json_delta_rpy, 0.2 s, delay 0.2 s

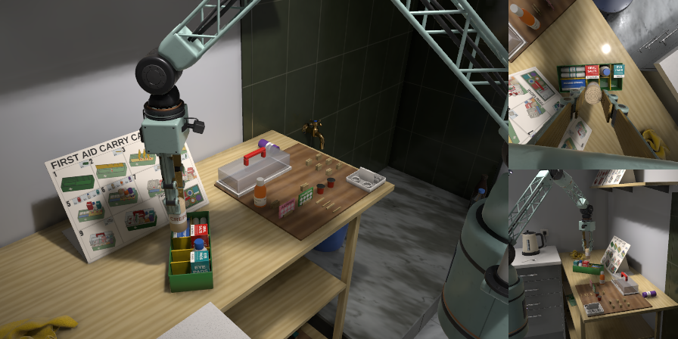R 667 550 210, 0 0 -100, -69 72 0, 42. Camera -123 1015 847, 62 -58 -52, -69 -73 0

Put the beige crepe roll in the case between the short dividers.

{"arm": {"position": {"x": 0.5, "y": -0.8, "z": -18.1}, "grip": 0.22}}
